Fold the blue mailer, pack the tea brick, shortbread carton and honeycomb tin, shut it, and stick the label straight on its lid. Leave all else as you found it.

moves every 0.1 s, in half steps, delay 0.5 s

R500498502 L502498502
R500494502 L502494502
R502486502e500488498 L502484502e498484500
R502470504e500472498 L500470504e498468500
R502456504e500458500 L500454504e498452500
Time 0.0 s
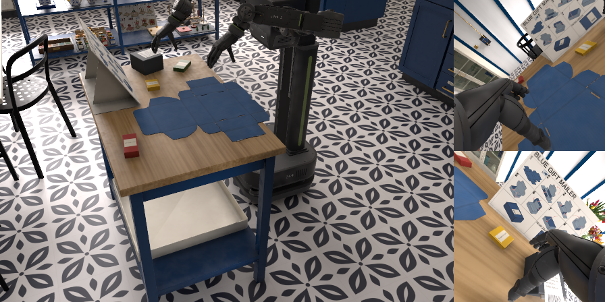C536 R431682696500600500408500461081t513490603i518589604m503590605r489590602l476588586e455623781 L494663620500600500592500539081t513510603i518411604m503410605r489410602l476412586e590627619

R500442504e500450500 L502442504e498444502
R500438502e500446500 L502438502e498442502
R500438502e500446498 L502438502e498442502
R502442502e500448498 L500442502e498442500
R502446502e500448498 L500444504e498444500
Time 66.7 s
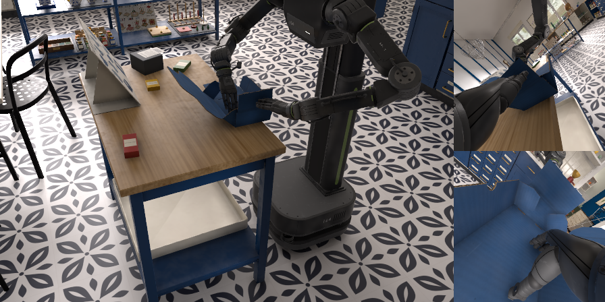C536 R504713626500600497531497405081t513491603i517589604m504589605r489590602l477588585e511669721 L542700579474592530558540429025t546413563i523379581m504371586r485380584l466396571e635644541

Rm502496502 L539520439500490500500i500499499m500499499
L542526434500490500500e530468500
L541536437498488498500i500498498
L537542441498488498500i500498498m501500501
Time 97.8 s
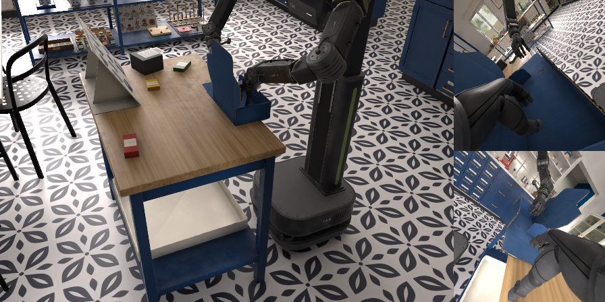C536 R490708693504595469513469406081t513489603i518589604m503590605r490590602l476587586e519619762 L515704614496600503553505415036t513485604i517437605m503436605r489436602l477434592e574629542

hold
L504498500
L506498497
hold
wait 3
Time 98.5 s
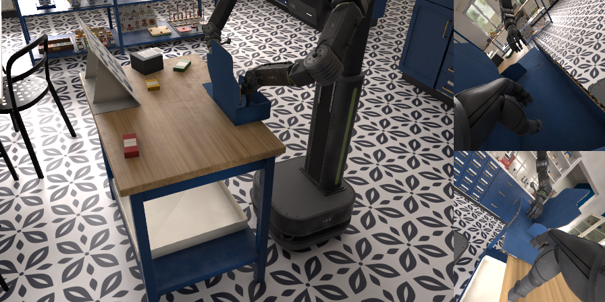C536 R490708693504595469513469406081t513489603i518589604m503590605r490590602l476587586e519619762 L515708614497600500554502416036t513485604i517437605m503436605r489436602l477434592e572632544

Rt512506502i501505498m500502500
Rt538530498i502513494m500512498r499505498l499502499
Rt550556485i504525484m500526491r498515493l497505497
Rt536575467i504524482m500532485r497521489l493510492
Rt502572461i503521481m500526484r497524484l492511490
Ri502512487m500513490r498515489l493511489
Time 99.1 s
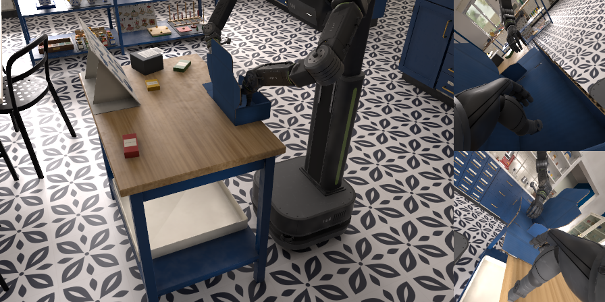C536 R490708693504595469513469406081t513489603i518589604m503590605r490590602l476587586e519619762 L515707614497600500554502416036t513485604i517437605m503436605r489436602l477434592e573632544

Ri501505494m500506493r499508493
Rt492509494i500502498m500503497r499505495
Rt494504498i500500499
Rl499502497 Lt500502501i500497501m500499500
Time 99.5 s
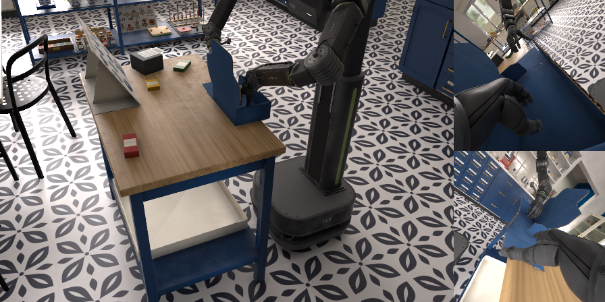C536 R490708693504595469513469406061t564538592i521610593m503614598r488603596l474592583e519619762 L515707614497600500554502416036t513485604i517437605m503436605r489436602l477434592e573632544

Rm500500499 Lt500509502i500489502m500493501r500496500l500498500
Ri500501499m500499500 Lt500518501i500480500m500484501r500488501l500493499
Ri500501499 Lt500522498i500480498m500478500r500480501l500485497
Rm500499500 Lt500517497i500485497m500481499r500482499l500483496
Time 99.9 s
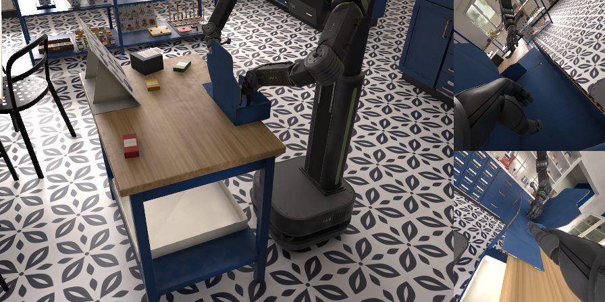C536 R490708693504595469513469406026t551585563i522619584m503628586r486619585l467601574e519619762 L515707614497600500554502416036t513485604i517437605m503436605r489436602l477434592e573632544

Ri500501498m500499500 Lr500487499l500485495
Ri500502497m500503496 Lm500495499r500492499
Ll500496498
R502500496502500502500 L502500500
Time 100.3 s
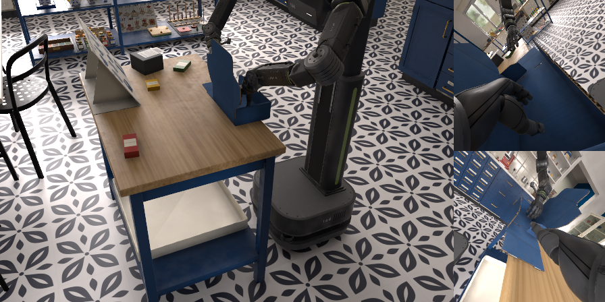C536 R490708693504595469513469406023t547587563i522618585m503628587r485622582l467602574e519619762 L515707614497600500554502416054t512494606i518426607m503430606r489432603l476432592e573632544

R499508474512502501500 L502512500
R497520444522504501500 L502528500
R492526420531506502500m500499500 L502538500
R493526410533508504500m500502497 L502542500
